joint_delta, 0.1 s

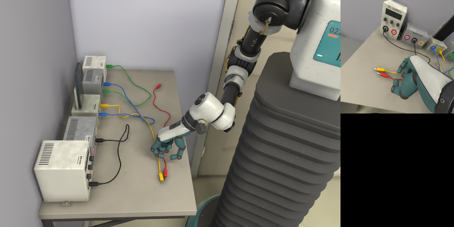R joints -34 11 122 -26 -66 90, 257 -347 30, 26 10 -96, 35 -94 0, 9, tips 18 30 107, 18 64 108, 7 44 74, -10 40 66, -22 39 60. Torso joints 457. Base. Camera 869 -117 786, -71 -27 -65, -43 90 9

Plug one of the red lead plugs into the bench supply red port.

R503496492498506497501t500500500m500500500r500500499l500500500 B500500500
